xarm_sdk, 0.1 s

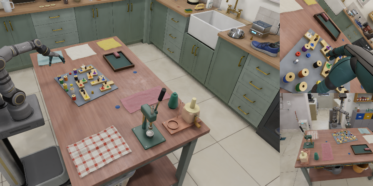R 384 208 180, 0 0 -100, 100 0 0, 81, tips 13 -10 103, 20 89 104, 5 90 105. Base. Camera 227 -1276 1084, 39 65 -65, 87 -49 4
arm.set_servo_cartesian([383.9, 208.1, 180.1, -179.9, 0.0, 90.0])
arm.set_gripper_position(850)
arm.move_thumb(12.6, -10.3, 103.3)
arm.move_index(19.9, 88.9, 104.3)
arm.move_middle(5.3, 89.6, 105.3)
base.move(0.0, 0.0, 0.0)

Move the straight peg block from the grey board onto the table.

arm.set_servo_cartesian([383.7, 208.6, 180.1, -180.1, 0.1, 90.0])
base.move(13.6, -5.3, -0.4)
